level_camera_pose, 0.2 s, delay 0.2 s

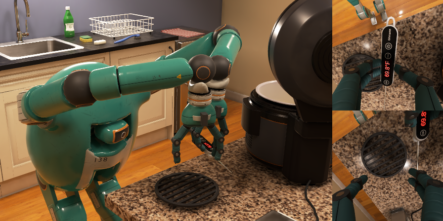R 84 513 1031, -1 100 0, 96 1 28, 91, tips 0 -54 147, 12 54 148, -12 54 148. L 127 550 1175, -8 100 -4, 94 9 34, 25, tips 0 21 145, 12 -20 146, -12 -21 146. Camera 645, 0 35 94, 100 -1 0
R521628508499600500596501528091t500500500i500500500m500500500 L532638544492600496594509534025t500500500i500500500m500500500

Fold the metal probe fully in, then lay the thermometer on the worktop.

R529641502499600500596501527105t500492498i500506498m500506498 L529636543492600498596508527010t500468484i500525490m500525490
